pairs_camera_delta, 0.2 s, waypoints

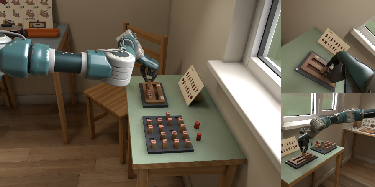R 40 -66 1236, -3 85 53, 100 -2 9, 4, tips 15 34 124, 16 60 126, 7 45 62, -10 42 56, -22 41 51. Base. Camera 687, 3 -85 -53

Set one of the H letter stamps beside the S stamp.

position x=-1 y=+14 z=+9 rotation rx=+0.3 ry=+0.0 rz=-0.1 grip=-4 thumb thumb_x=+1 thumb_y=+8 thumb_z=-2 index index_x=+1 index_y=-8 index_z=-3 middle middle_x=+0 middle_y=+0 middle_z=+0 ring ring_x=+0 ring_y=-1 ring_z=+1 little little_x=+0 little_y=+0 little_z=+0 | base forward=+0 left=+0 turn_left=+0.0
